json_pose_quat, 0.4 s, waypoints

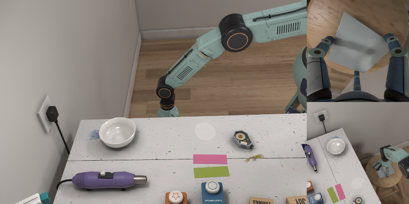R 405 -444 487, 0 0 -100, 66 -75 0, 136, tips 0 -71 149, 69 36 148, -71 36 147. Camera 1051 315 1512, -46 -61 -65, -74 66 -9
{"arm": {"position": [0.405, -0.444, 0.487], "rotation": [0.002, 0.936, 0.352, 0.000], "gripper": 0.136, "thumb": [0.000, -0.071, 0.149], "index": [0.069, 0.036, 0.148], "middle": [-0.071, 0.036, 0.147]}}

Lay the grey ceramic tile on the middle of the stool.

{"arm": {"position": [0.405, -0.443, 0.485], "gripper": 0.121, "thumb": [-0.001, -0.060, 0.151], "index": [0.023, 0.023, 0.151], "middle": [-0.026, 0.025, 0.151]}}
